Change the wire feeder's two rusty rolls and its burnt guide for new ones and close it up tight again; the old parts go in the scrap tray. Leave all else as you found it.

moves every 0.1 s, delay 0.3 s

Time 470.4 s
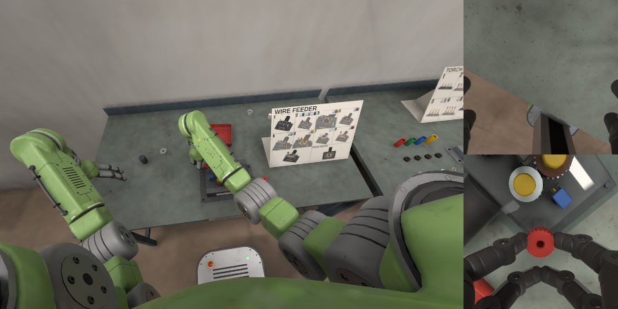C558 R465677348501600500452500412019t519483645i518517646m482504645r482495645e513623289 L377657312500600500579500561126t518574647i518426647m482426647r482574647e427615257 E492558

R500498493500463501500
R500499493500463500500
R500499493500463500500
R501499493500463500500
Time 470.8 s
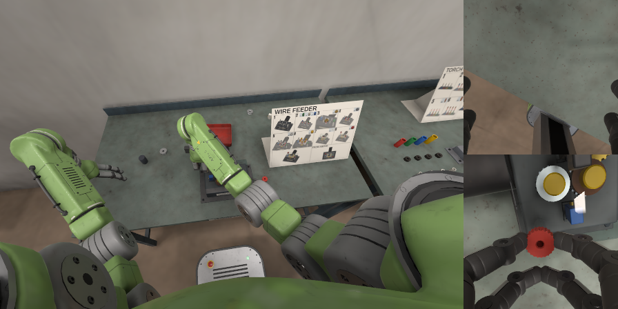C558 R464676346501600500506500400019t519483645i518517646m482504645r482495645e513623287 L377657312500600500579500561126t518574647i518426647m482426647r482574647e427615257 E492558

R502499493500463500500
R503499494500463500500
R504499494500463501500
R504498494499463501500
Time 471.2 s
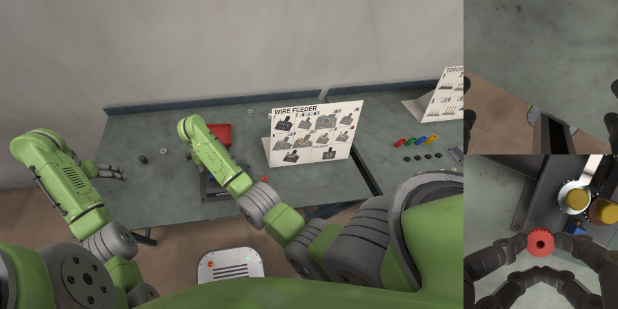C558 R464676344501600501558500418019t519483645i518517646m482504645r482495645e514622285 L377657312500600500579500561126t518574647i518426647m482426647r482574647e427615257 E492558

R504498495499463500500
R505498496500462500500
R505498496500463500500
R505498497500463500500
